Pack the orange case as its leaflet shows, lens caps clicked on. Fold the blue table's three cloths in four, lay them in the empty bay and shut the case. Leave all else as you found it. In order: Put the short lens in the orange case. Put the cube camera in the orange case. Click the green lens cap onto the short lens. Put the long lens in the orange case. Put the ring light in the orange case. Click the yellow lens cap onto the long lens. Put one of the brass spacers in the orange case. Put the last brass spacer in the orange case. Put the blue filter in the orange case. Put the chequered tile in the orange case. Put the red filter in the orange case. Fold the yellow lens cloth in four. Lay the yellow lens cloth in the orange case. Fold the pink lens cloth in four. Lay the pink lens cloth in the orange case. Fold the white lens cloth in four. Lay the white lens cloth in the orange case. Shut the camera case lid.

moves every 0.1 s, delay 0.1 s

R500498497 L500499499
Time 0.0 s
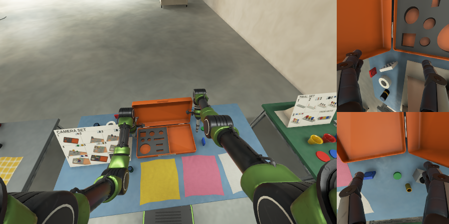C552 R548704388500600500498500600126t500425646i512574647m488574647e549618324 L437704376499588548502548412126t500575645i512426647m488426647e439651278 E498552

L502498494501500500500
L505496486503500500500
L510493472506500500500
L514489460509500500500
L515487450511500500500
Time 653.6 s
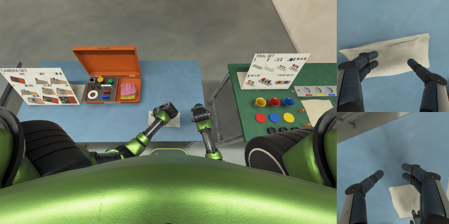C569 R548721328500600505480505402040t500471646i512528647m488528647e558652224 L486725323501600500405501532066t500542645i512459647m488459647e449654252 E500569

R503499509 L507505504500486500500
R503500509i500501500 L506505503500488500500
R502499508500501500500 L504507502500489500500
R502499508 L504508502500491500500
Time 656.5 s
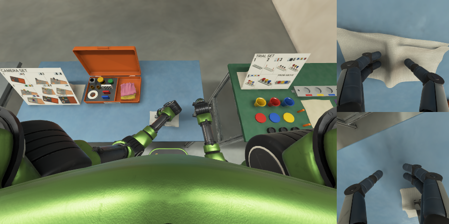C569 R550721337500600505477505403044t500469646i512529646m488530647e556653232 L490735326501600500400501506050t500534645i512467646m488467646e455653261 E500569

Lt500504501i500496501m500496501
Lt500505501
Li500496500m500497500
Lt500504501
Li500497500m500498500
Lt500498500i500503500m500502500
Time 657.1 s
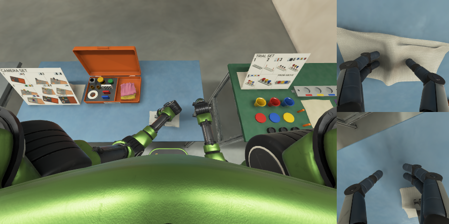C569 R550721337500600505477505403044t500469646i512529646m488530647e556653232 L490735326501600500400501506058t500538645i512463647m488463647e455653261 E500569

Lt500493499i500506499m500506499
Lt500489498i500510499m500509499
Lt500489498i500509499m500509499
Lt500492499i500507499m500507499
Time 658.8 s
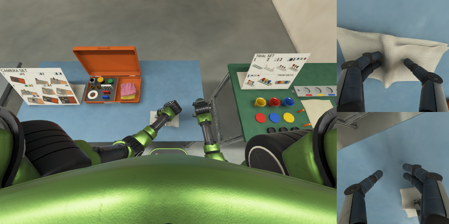C569 R550721337500600505477505403044t500469646i512529646m488530647e556653232 L490735326501600500400501506047t500532645i512468646m488468646e455653261 E500569

L499502498t500487497i500510498m500510498
Lt500493499i500507499m500506499
Lt500498501i500503501m500503501
Lt500501501
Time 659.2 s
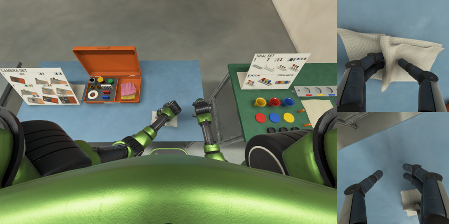C569 R550721337500600505477505403044t500469646i512529646m488530647e556653232 L490735325502600500400502506024t500519643i512478645m488478645e455653260 E500569

Lt500502501i500500501m500500501
hold
Lt500502502i500499501
Lt500505502i500497501m500497501
Lt500506502
L499502499500500499500t500507501i500496501m500497501
Lt500505502i500499501m500499501
hold
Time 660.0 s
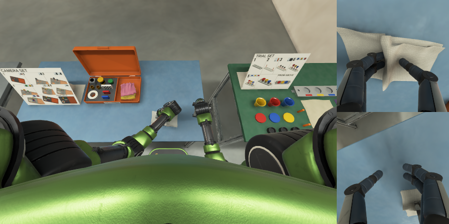C569 R550721337500600505477505403044t500469646i512529646m488530647e556653232 L490735325502600500400502506030t500523644i512476646m488476646e455653260 E500569

Lt500500501i500501500m500501500
Lt500494499i500506499m500506499
Lt500489496i500510497m500510497
L499502499500500499500t500488496i500510497m500510497
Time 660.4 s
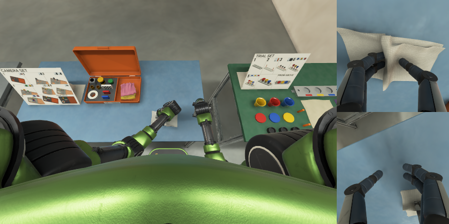C569 R550721337500600505477505403044t500469646i512529646m488530647e556653232 L490735326502600500400502506024t500520644i512479646m488479646e455653260 E500569

Lt500491497i500508498m500508498
L499500499500500499500i500505499m500505499
L500500499500500499500t500496500i500504500m500504500
Li500503500m500504500
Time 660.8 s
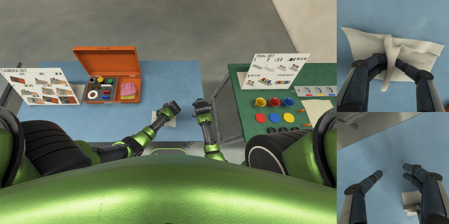C569 R550721336500600505477505403044t500469646i512529646m488530647e556653232 L490736325503600500400503506004t500509641i512488643m488488644e455653260 E500569

L500499499500500499500t500497500i500503500m500504500
L499499499500500499500t500497499i500504499m500504499
Lt500496499m500504499
L499500499500500499500i500504499
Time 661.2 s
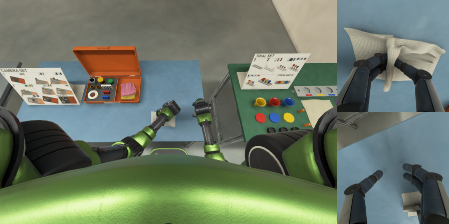C569 R550721337500600505477505403044t500469646i512529646m488530647e556653232 L490736325504600500400504506000t500507641i512490644m488490644e454653260 E500569

Lt500496499m500504499
L500500499i500504499
Lt500495499
Li500505499m500505499
Lt500495498
Lt500495498
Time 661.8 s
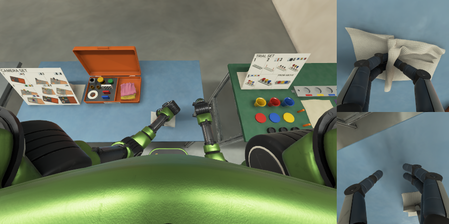C569 R550721337500600505477505403044t500469646i512529646m488530647e556653232 L490735325505600500400505506000t500507643i512491645m488491645e454653260 E500569

Lt500494498i500506498m500506498
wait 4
L499497499501501500500
L499494500
L499490500501501501500t500493497i500506498m500507498
L500488500502501501500i500506498
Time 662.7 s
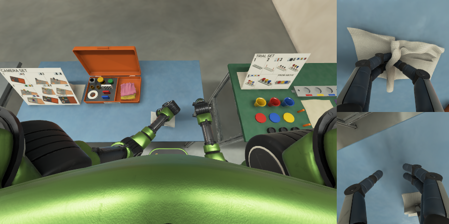C569 R550721337500600505477505403044t500469646i512529646m488530647e556653232 L490735325505600500400505507000t500506643i512492645m488492645e454653259 E500569

L500487500502502502500
L499487500
L499485501502502501500
L499484501502502501500
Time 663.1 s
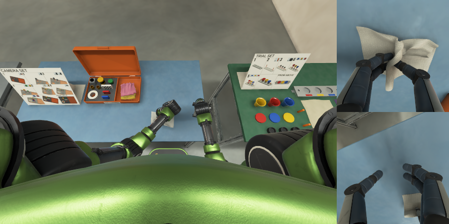C569 R550721337500600505477505403044t500469646i512529646m488530647e556653232 L490730326503600502400503508000t500506643i512493645m488492645e453653258 E500569

L500483501503503501500
L499481501503503501500
L499480502503503501500
L498478502503504501500
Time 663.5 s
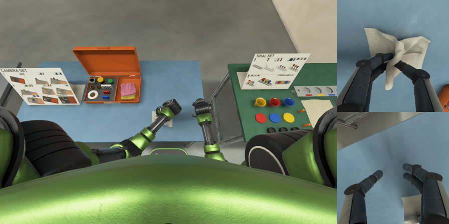C569 R550721337500600505477505403044t500469646i512529646m488530647e556653232 L490725326502600505401502511000t500506643i512493645m488492645e452654256 E500569

L498476503503505500500
L497474503503506500500
L497473504504508499500
L496473505504509499500
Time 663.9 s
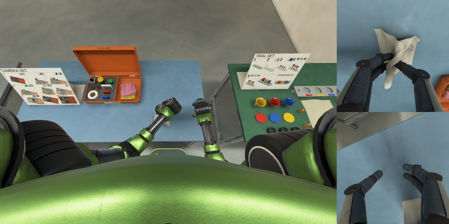C569 R550721337500600505477505403044t500469646i512529646m488530647e556653232 L489718328503600508401501517000t500506643i512493645m488492645e451654255 E500569

L496473505504510499500
L496474506504511499500
L496476507504512500500
L495478508504514500500
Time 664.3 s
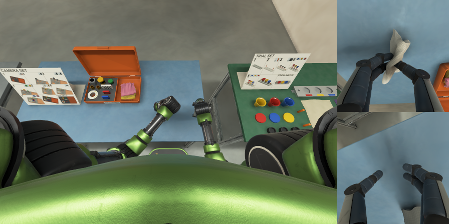C569 R550721337500600505477505403044t500469646i512529646m488530647e556653232 L488709330505599512404501529000t500506643i512493645m488492645e448654251 E500569

L495480509504515501500
L495481510504515502500
L494482511503516502500
L494484512503516503500
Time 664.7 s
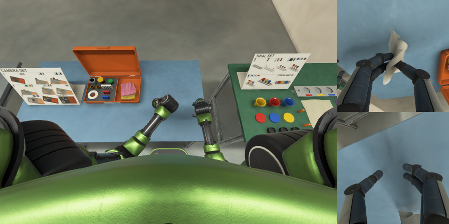C569 R550721337500600505477505403044t500469646i512529646m488530647e556653232 L487704333506599514409499542000t500506643i512493645m488492645e447654250 E500569

L493485512503515503500
L494487512504515503500
L494488512504514503500
L494489512503513502500
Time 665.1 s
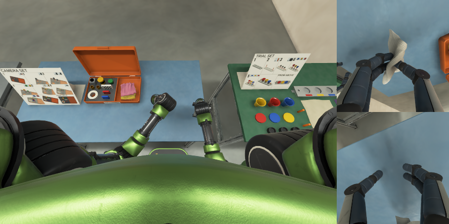C569 R550721337500600505477505403044t500469646i512529646m488530647e556653232 L485699337505599516418495557000t500506643i512493645m488492645e446654249 E500569

L494490512503512502500
L494491512503511502500
L494493511503511502500
L494493511503510502500
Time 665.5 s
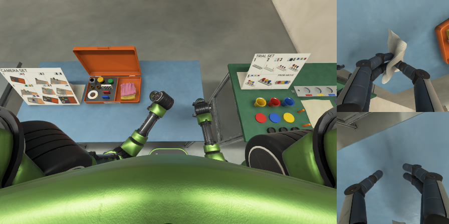C569 R550721337500600505477505403044t500469646i512529646m488530647e556653232 L483696341505598518426491567000t500506643i512493645m488492645e445654248 E500569

L495494510502509502500
L495495509502508501500
L497496506
hold
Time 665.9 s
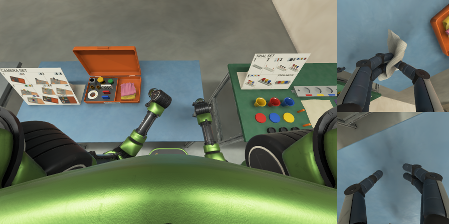C569 R550721337500600505477505403044t500469646i512529646m488530647e556653232 L482695345506598520433489574000t500506643i512493645m488492645e445654248 E500569

hold
hold
hold
hold
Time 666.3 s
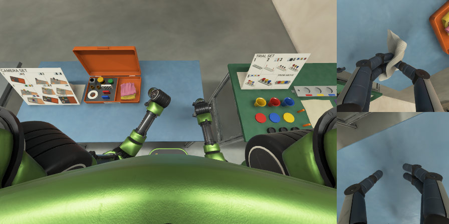C569 R550721337500600505477505403044t500469646i512529646m488530647e556653232 L482694345506598520434488574000t500506643i512493645m488492645e445654248 E500569

hold
L499499498500501500500
hold
hold
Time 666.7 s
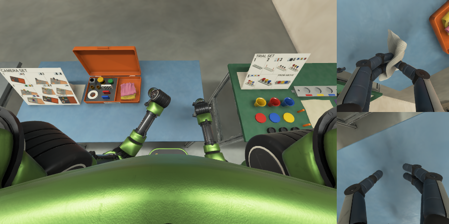C569 R550721337500600505477505403044t500469646i512529646m488530647e556653232 L482694345506598520434488575000t500506643i512493645m488492645e445655248 E500569

hold
L500500499
hold
hold
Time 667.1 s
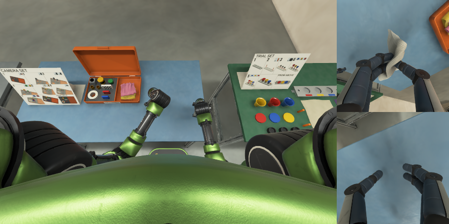C569 R550721337500600505477505403044t500469646i512529646m488530647e556653232 L481694345506598520435489575000t500506643i512493645m488492645e445655248 E500569

hold
B500501500
B500508500
B500520500
B500534500
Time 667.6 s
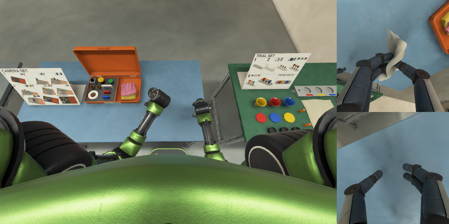C569 R549722337500600505477505403044t500469646i512529646m488530647e555653232 L480694345506598520435488575000t500506643i512493645m488492645e444655248 E500569

B500545500
B500554500
B500560500
B500563500
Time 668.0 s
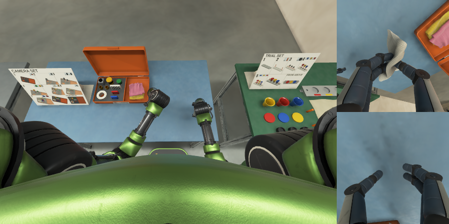C569 R546719338500600505478505403044t500469646i512529646m488530647e556651233 L477692346506598520435489575000t500506643i512493645m488492645e444652249 E500569

B500562500
B500558500
B500552500
B500544500
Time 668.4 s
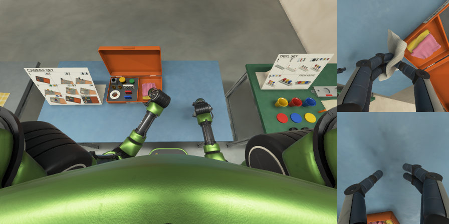C568 R547718342500600505476505403044t500469646i512529646m488530647e556650238 L478691351506598520435489575000t500506643i512493645m488492645e444651254 E500569

B500533500
B500520500
L504499499500500501500
hold
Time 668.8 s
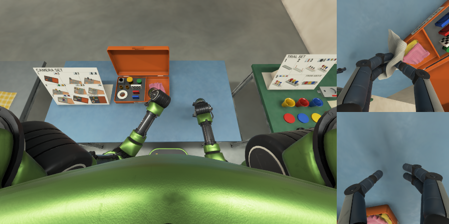C568 R552719338501600505476505403044t500469646i512529646m488530647e558651233 L483692347507598520436489576000t500506643i512493645m488492645e447652251 E500569

hold
hold
hold
hold
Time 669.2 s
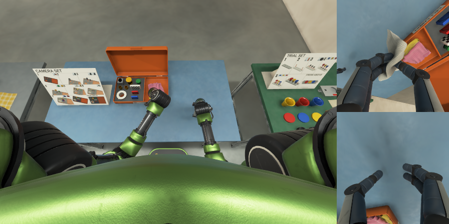C569 R552720337500600505476505403044t500469646i512529646m488530647e556651232 L483692346505598520435488575000t500506643i512493645m488492645e445653249 E500569

hold
hold
hold
hold
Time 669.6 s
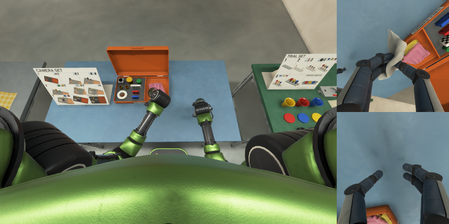C568 R549720340500600505476505403044t500469646i512529646m488530647e555652235 L480693349506598520435488575000t500506643i512493645m488492645e443653252 E500569

hold
hold
hold
hold
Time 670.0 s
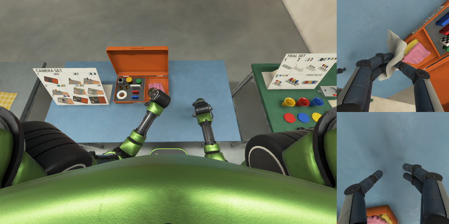C568 R548720340500600505476505403044t500469646i512529646m488530647e554652235 L479693349506598520435488575000t500506643i512493645m488492645e442653252 E500569

hold
hold
hold
hold
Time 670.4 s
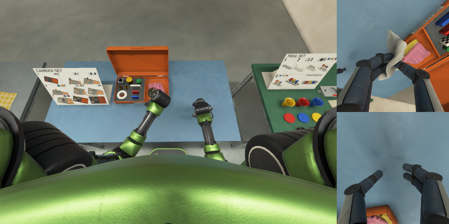C568 R548720340500600505476505403044t500469646i512529646m488530647e554652235 L480693349506598520435488575000t500506643i512493645m488492645e443653252 E500569

hold
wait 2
L499499503500501500500
L498498508501502501500
L497497512501504501500
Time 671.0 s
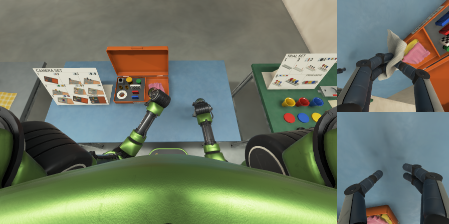C568 R548720340500600505476505403044t500469646i512529646m488530647e554652235 L480693350506598520436488576000t500506643i512493645m488492645e443653253 E500569

L496496514501504501500
L496496516501505501500
L496496518502505502500
L496496520502506502500
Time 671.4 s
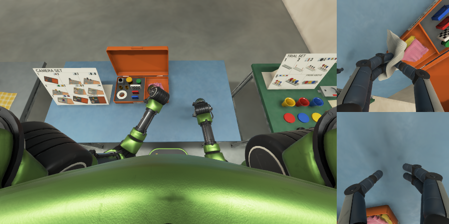C568 R548720340500600505476505403044t500469646i512529646m488530647e554652235 L479692354506598520439487578000t500506643i512493645m488492645e444653254 E500569

L495496523503507502500
L495496526503508502500
L494497528503508502500
L494497531503509503500
